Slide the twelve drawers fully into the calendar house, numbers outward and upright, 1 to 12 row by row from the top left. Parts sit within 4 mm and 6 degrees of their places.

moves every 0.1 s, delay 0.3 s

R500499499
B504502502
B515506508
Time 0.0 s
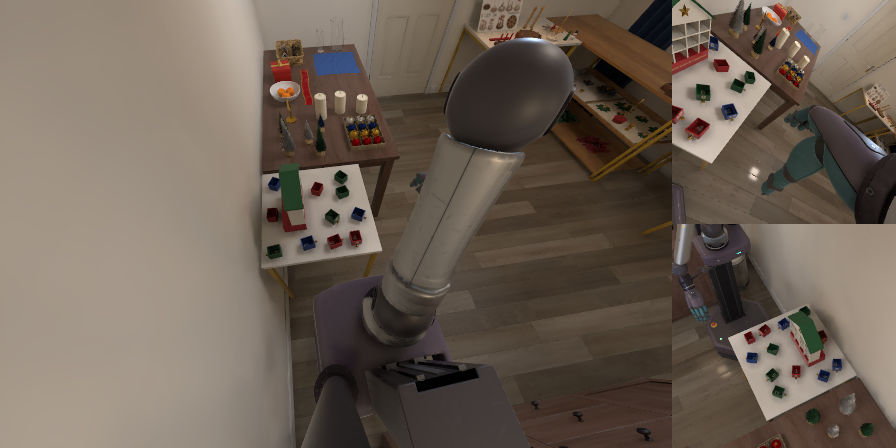C560 R571656363500600500482500598096t515488623i521606624m504606625r487607622l472604602e540534302

B530511516
B544516523
B552520527
R498501502 B555522529
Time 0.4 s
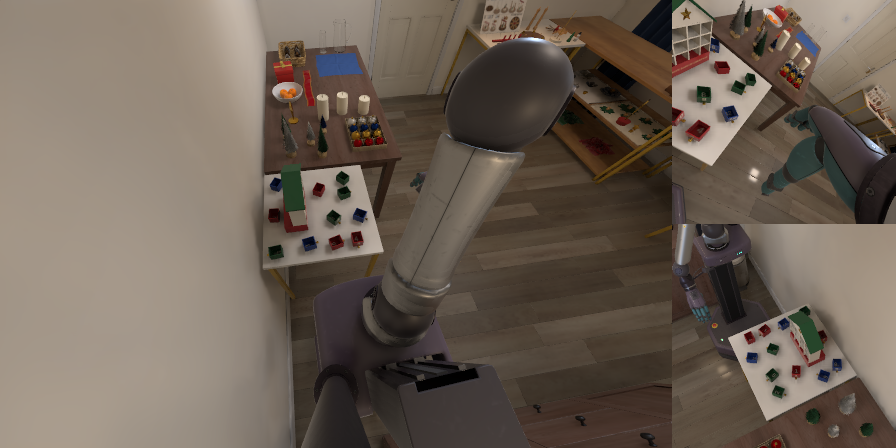C560 R570655364500600500482500598096t515488623i521606624m504606625r487607622l472604602e540534302

B552521528
B544518524
B532512517
B517506509
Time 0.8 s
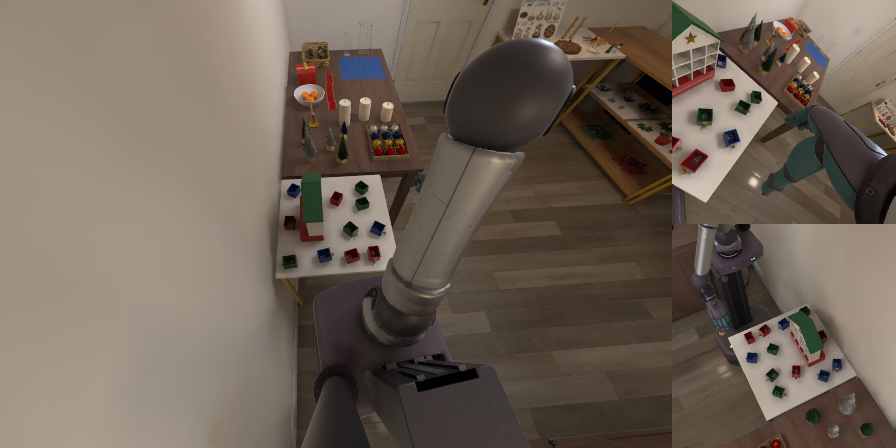C560 R571656363500600500482500598096t515488623i521606624m504606625r487607622l472604602e542534299

hold
hold
hold
hold
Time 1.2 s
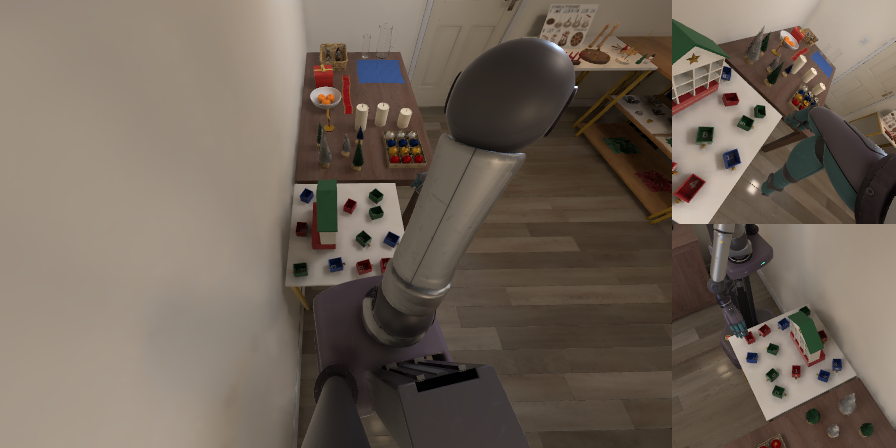C561 R571656362500600499482501598096t515488623i521606624m504606625r487607622l472604602e541534300

hold
hold
hold
hold
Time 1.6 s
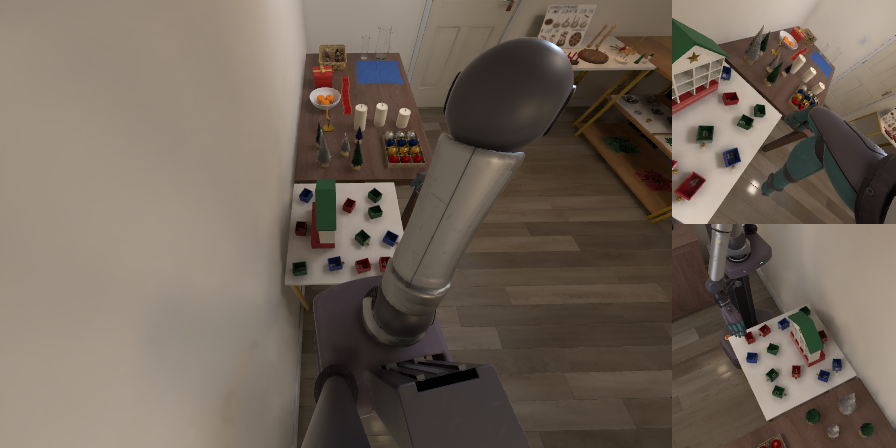C560 R571656363500600500482500598096t515488623i521606624m504606625r487607622l472604602e540534302

R500500499
R500505499e500506500
R500514499e500514500
R500524499e501523501
R500531499e502529503
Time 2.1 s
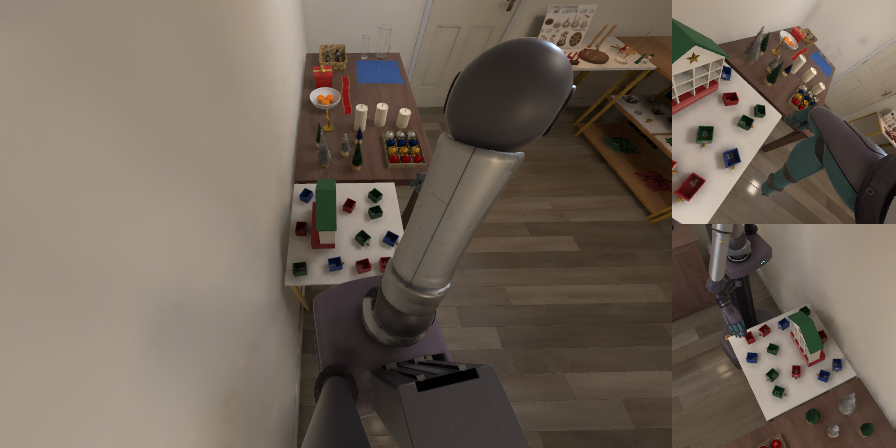C560 R571656363500600500482500598096t515488623i521606624m504606625r487607622l472604602e540534302

R500533499e502531504
R500531499e501530503
R500528499e500528500
R500522499e498526495
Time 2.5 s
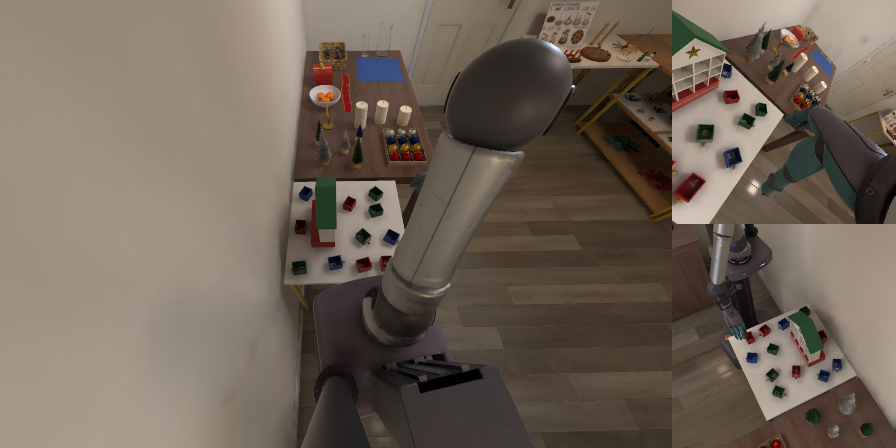C560 R571657363500600500482500598096t515488623i521606624m504606625r487607622l472604602e540534303

Re497518495
hold
hold
hold
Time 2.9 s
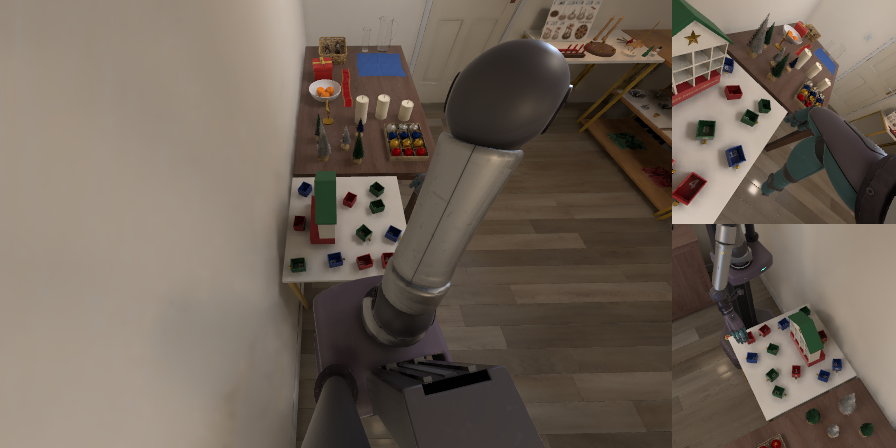C560 R571657363500600500482500598096t515488623i521606624m504606625r487607622l472604602e540534303

hold
Rm500499500
Ri498500500m500485500r500492501l500499501
Ri496500500m500453485r500462496l502480507
Ri495500500m501445465r502437471l505448498
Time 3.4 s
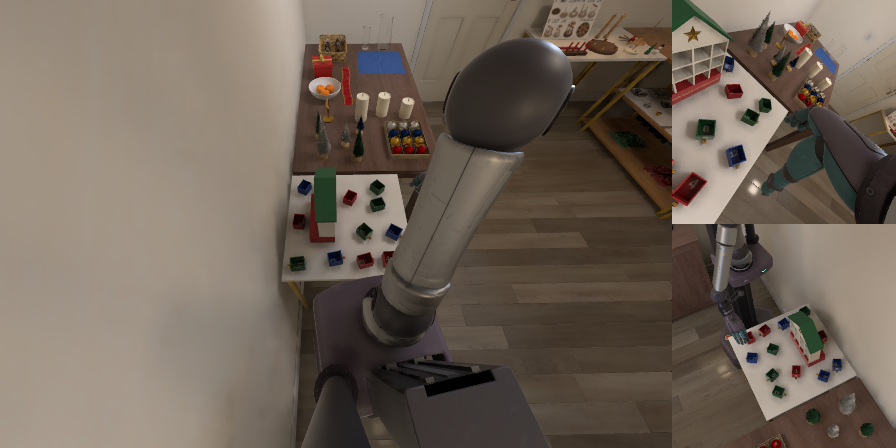C560 R571656363500600500482500598096t515488623i521606624m504606625r487607622l472604602e540534302

Rm502460454r502448450l507438471
Ri498500500m502483465r502475452l505460452
Rr501496474l502488464
Rl500501483
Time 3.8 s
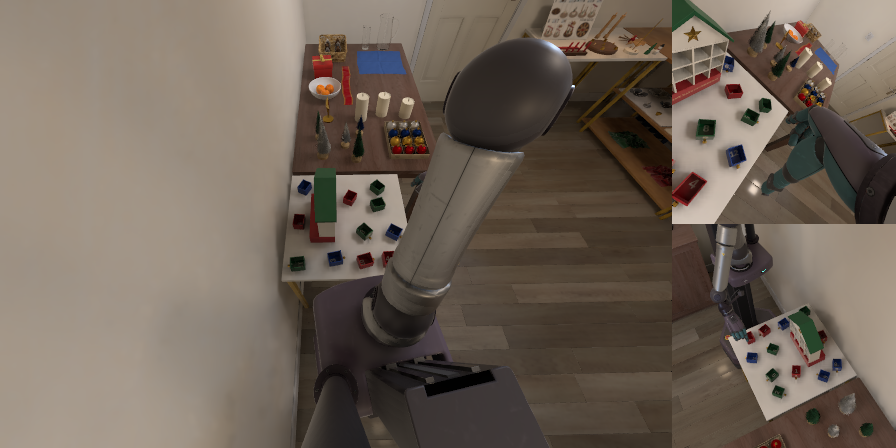C560 R571656363500600500482500598076t515488623i517605624m505553600r488552605l475564607e540534302

hold
R497505499500503502500t500511501i500489501r500500499l500500497
R492515499499508505500
R484530499499515510500t500514501i500486501
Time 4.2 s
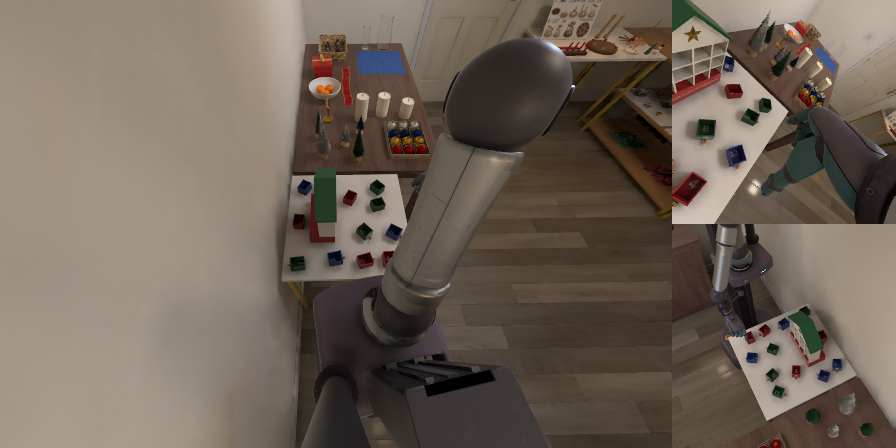C560 R571656363500600500482500598072t515488623i515605624m506543575r490540568l479539563e540534302

R476544499499522514500t500510500i500494500
R469555499500526517500t500506500i500494500
R466561498501528518500t500504500i500496500r500500499
R465564497503529518500t500511500i500488500m500500498r500500498l501501498
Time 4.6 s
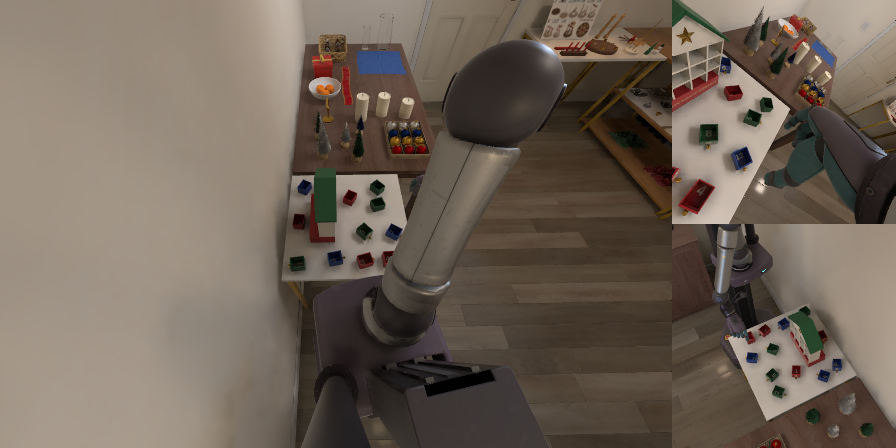C560 R568660364495600499489500599054t515500624i515593625m506543575r490540567l478539560e541535305

R466564497504530518500t500501500i500499500m500501500r500501500l501500500
R466565497506530517500e496567567
R467565497507530516500m500500501r500500501
R467565496509530515500
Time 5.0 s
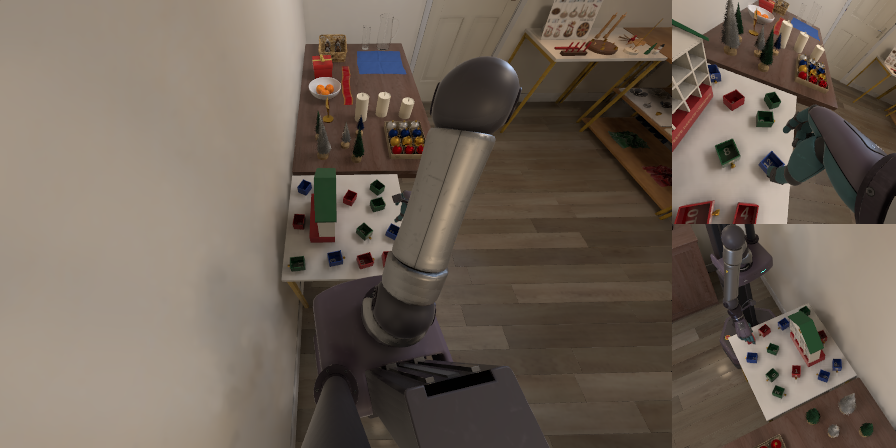C560 R555681364474596505522500598037t515511625i515582625m506543574r490540565l479539559e544545320

R468565495510530515500
R472560495510529513500
R477552495510525511500
R485537495508519508500
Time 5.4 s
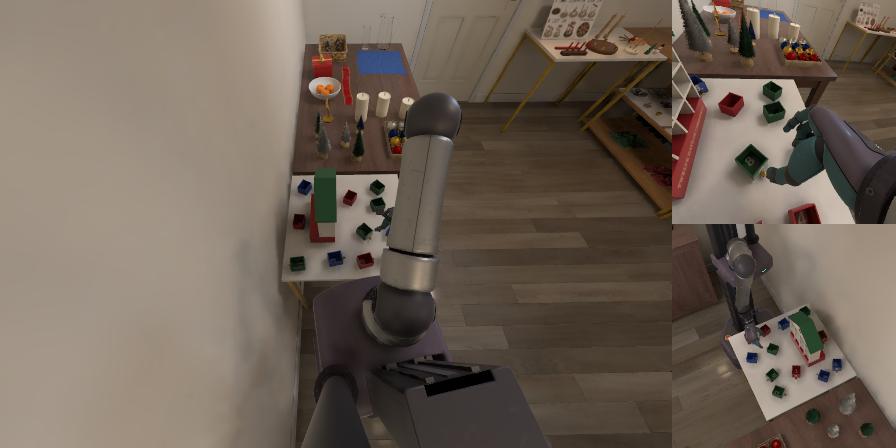C560 R544701364461589524552500585043t515507624i515586625m506544575r490540566l479539560e544568341

R492521496
hold
hold
hold
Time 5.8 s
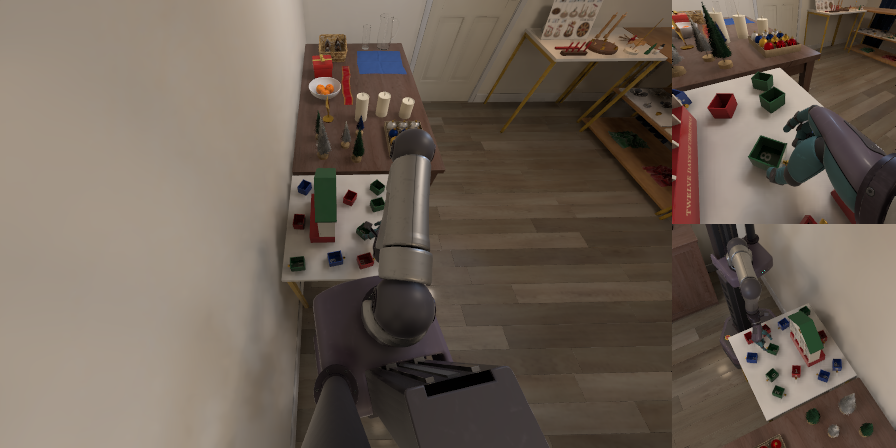C560 R537716363459581541571500570043t515507624i515586625m506543575r490540566l479539560e544595352

hold
R500506499t500506500i500494500
R500511499
R500517499i500495500
R500517499t500504500i500495500
